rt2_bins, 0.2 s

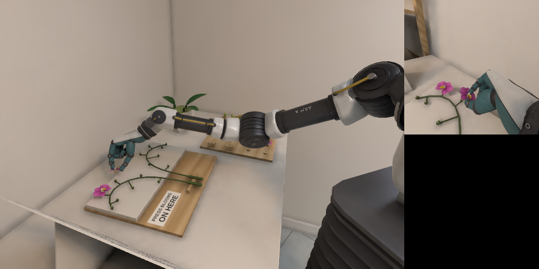R 619 -553 878, 37 35 -86, 89 -40 22, 5, tips 15 33 124, 15 61 126, 6 43 68, -10 41 61, -21 40 56. Base. Camera 580 136 1333, -32 -83 -46, -94 35 2

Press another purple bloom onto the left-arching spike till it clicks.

0 129 132 133 112 134 114 255 128 128 128 128 128 128 128 128 128 128 128 128 128 128 128 128 128 128
